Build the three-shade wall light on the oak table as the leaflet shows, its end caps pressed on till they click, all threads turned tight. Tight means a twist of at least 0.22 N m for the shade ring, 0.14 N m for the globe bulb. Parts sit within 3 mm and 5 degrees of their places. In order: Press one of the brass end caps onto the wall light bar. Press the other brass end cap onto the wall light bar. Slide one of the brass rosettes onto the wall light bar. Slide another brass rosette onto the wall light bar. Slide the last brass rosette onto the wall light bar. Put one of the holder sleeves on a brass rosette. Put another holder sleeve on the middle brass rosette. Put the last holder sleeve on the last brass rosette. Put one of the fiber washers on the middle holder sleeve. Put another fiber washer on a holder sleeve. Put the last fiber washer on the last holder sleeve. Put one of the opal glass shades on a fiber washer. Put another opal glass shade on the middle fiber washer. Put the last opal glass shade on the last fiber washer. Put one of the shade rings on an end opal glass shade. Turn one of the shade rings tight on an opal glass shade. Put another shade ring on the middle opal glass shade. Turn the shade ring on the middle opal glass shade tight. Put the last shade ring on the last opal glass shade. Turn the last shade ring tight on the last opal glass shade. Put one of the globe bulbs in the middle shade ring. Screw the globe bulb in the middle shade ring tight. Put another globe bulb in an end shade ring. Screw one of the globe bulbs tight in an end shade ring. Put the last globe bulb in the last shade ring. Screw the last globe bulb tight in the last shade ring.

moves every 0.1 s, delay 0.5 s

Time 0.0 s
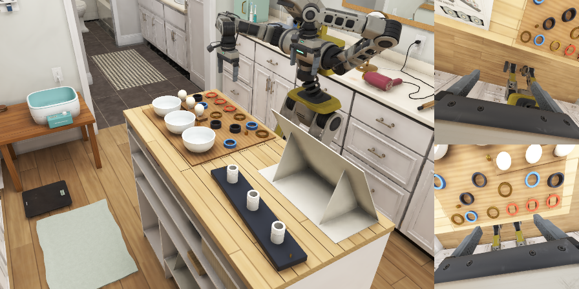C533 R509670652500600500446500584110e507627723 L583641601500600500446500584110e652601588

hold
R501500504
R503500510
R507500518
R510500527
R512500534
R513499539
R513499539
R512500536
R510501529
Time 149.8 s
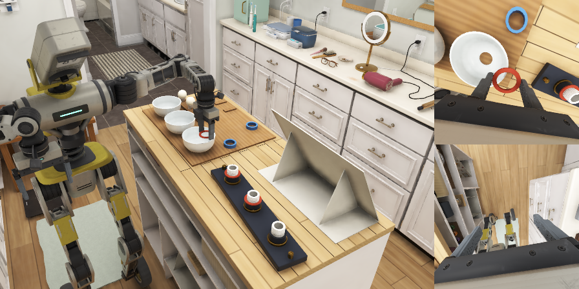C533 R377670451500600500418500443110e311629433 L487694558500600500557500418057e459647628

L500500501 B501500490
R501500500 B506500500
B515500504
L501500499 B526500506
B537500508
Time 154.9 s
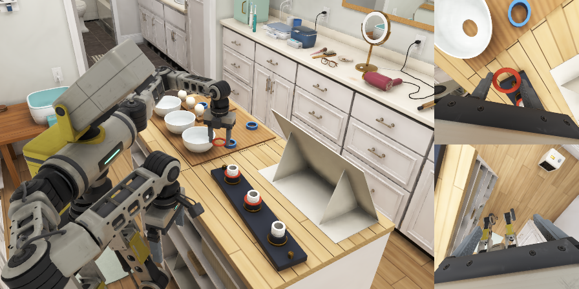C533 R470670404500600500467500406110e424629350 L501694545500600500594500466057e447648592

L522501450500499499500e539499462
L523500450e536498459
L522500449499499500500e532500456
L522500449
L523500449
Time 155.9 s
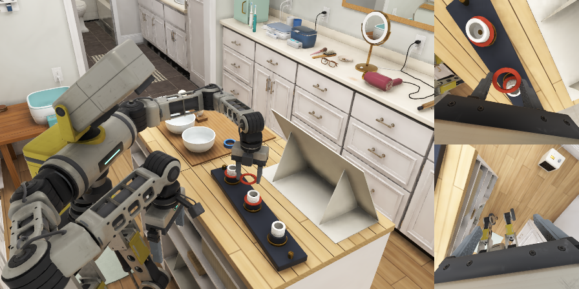C533 R470670404500600500467500406110e424630350 L525694489499600500595501469057e495650554

L520500456
L515501467
L510501479
L506501491
L503500497
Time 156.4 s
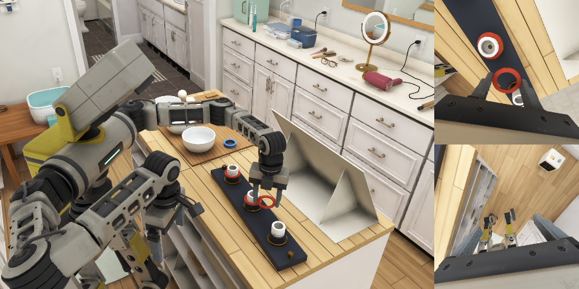C533 R470670404500600500467500406110e424630350 L537695462499600500595501470057e503649524

L501500500
hold
hold
hold
hold
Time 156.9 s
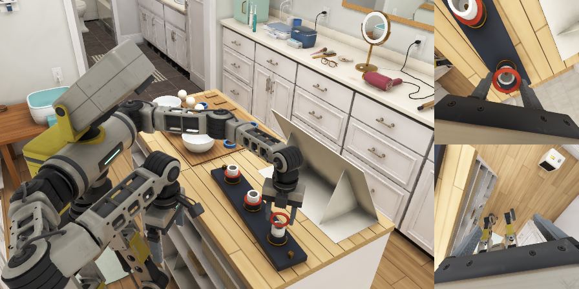C533 R470670404500600500467500406110e424630350 L544695446500600500595500470057e501647504

L499508499
L498515499
L498516499
L499514500
L500517500
L500520500
L500514500
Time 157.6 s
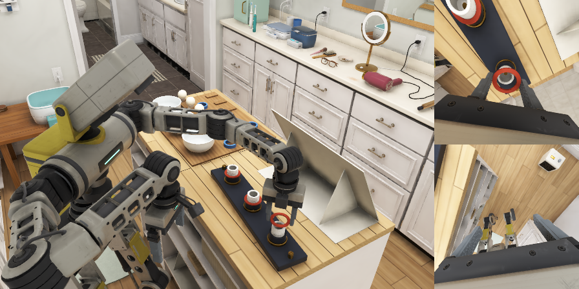C533 R470670404500600500467500406110e424630350 L544696446500600500595500470057e501648504

hold
hold
L500500500500500500510
hold
hold
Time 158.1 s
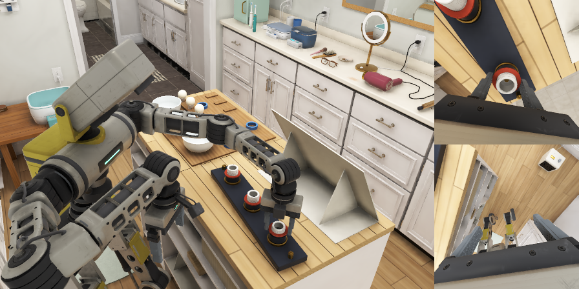C533 R470670404500600500467500406110e424630350 L544706446500600500595500470057e501653504

L500500500
hold
hold
L500489500
L499477502500499500500
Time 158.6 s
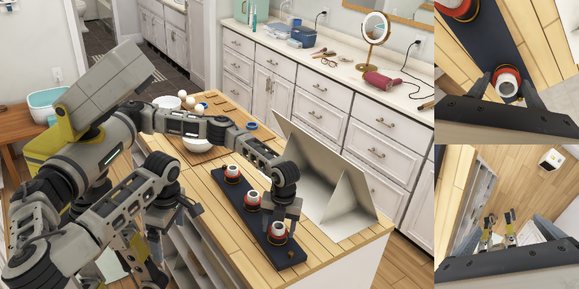C533 R470670404500600500467500406110e424630350 L544707446500600500595500470067e501653504

L497472508500496500500
L493474517500492500463
L489483530500487499500
L485493539500484499500
L482499543499482499500
L481500544500481499500
L481500544500481500500
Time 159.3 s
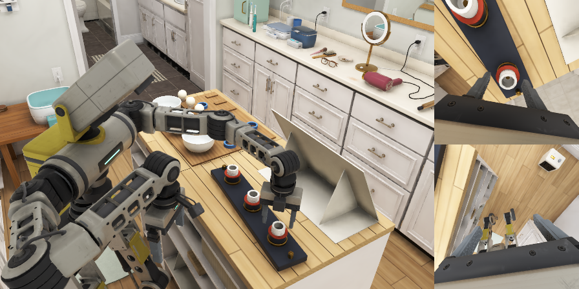C533 R470670404500600500467500406110e424630350 L543698448500600500597500474067e501650506

L481500543500481500500
L481501543501481500500
L480501543501481500500
L480500543500481500500
L480500543500482500500
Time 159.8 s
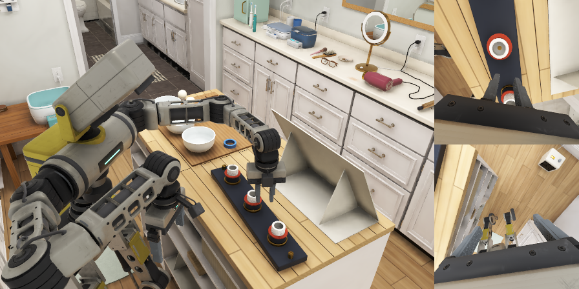C533 R470670404500600500467500406110e424630350 L534694470504600500600497505030e502649532

L480500543501482500500
L480500543501481500500
L479500542501481499500
L479500542501482499500
L479500542501482500500
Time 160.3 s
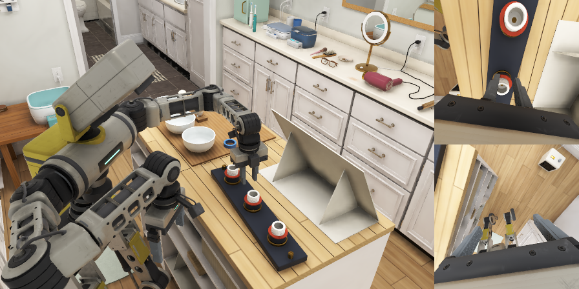C533 R470670404500600500467500406110e424630350 L523694493505600501592495540030e494650556

L479499542501481500500
L478499542501481500500
L477500542502482500500
L477501541502482500500
L478501541501481500500
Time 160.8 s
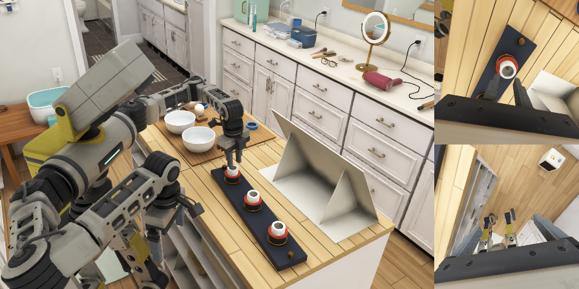C533 R470670404500600500467500406110e424630350 L512694516506600504572493569030e478650576

L477500541501481500500
L477500541501482500500e453498510
L476500541501482500500e452500506
L476500541502482500500e453499503
L476500541502482500500e454500500
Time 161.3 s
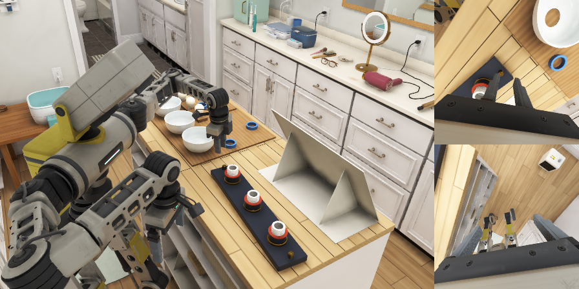C533 R470670404500600500467500406110e424630350 L500694539505600508544491589030e455648590

L476500540501481500500
L475500540501481501500
L475500540502482501500
L475500540502482500500
L474501540501481500500e469502490
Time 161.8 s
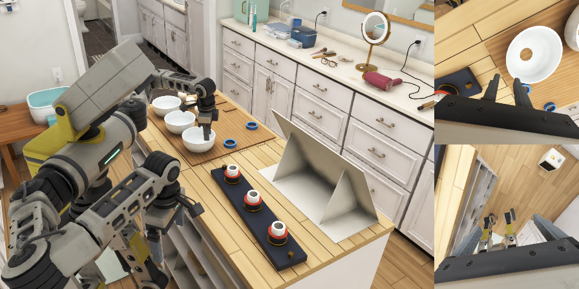C533 R470670404500600500467500406110e424629350 L487694562502599511510489599030e428647594

L474501538501482501500
L476500535501483501500
L482500528501487501500
L488500519501491500500
L494500509
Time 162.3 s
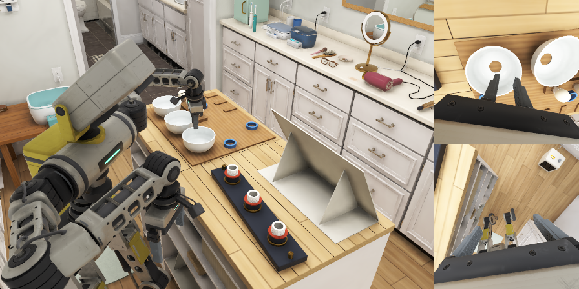C533 R470670404500600500467500406110e424629350 L474694584498599512475487596030e406646591

L498500503501499500500
hold
hold
hold
L502508501500496500500
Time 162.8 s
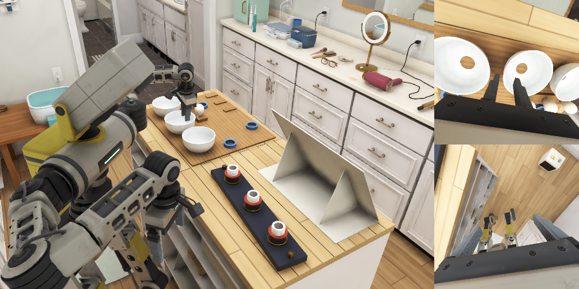C533 R470670404500600500467500406110e424629350 L464694599494599512453486587030e396646587

L504517502500493500500e507505503
L503522502500495500500e504506502
L502523501500498500500e501505501
L500522500e501505501
L500519500
L500511500
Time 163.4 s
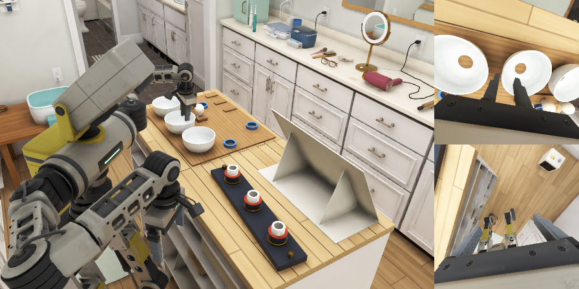C533 R470670404500600500467500406110e424629350 L464696599493599513451486586030e395645587

L500504500
hold
L500500500500500500470
hold
hold
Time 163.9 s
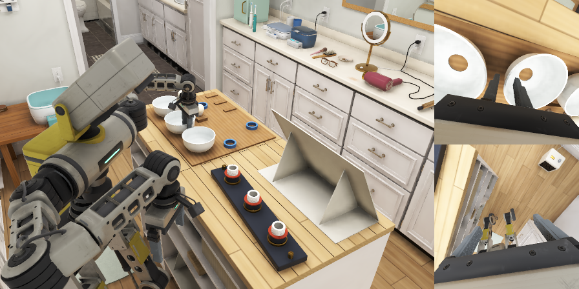C533 R470670404500600500467500406110e424629350 L465707600492599512447485583030e397648588

hold
hold
hold
L500488499
L502476497500501500500
